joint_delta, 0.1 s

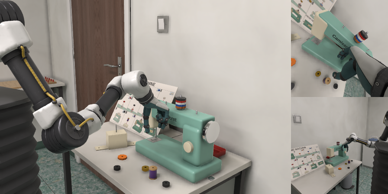R joints 5 28 107 13 -76 26, 469 -394 181, 1 -1 -100, 95 -33 1, 55, tips 15 12 125, 24 82 126, 6 82 125, -10 40 66, -21 39 59. Torso joints 400. Base. Camera -429 -879 559, 84 49 -24, 51 -86 1

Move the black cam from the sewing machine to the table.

R549554529566431506501t500500500i500501500m500501500r500500500l499500499 B500500500
